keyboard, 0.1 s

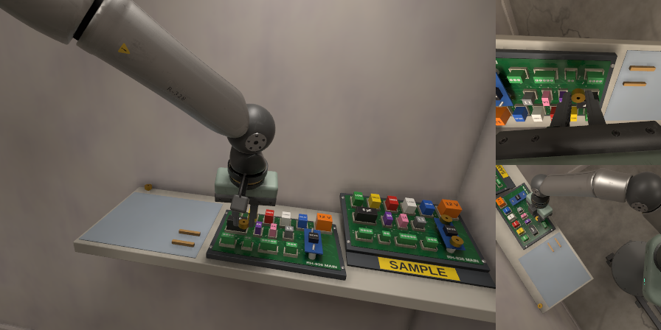R 10 323 506, 0 95 33, -100 -1 3, 21. Base. Camera 401, 2 37 93, 100 -6 0

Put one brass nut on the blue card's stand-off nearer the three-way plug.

> d24 s6 e3 x21
